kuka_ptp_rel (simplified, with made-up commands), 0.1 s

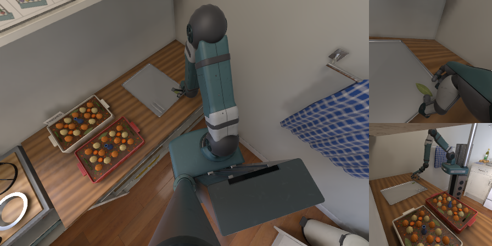R joints -4 41 134 -38 37, 520 63 45, 17 38 -91, 91 -42 -1, 25, tips 16 19 106, 16 75 107, 7 43 75. Torso joints 644. Base. Camera -6 159 790, 35 -9 -93, -25 -97 0

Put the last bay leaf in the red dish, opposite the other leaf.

PTP_REL {A1 0.03, A2 0.80, A3 -0.09, A4 -1.72, A5 1.94}
GRIP(25.0)
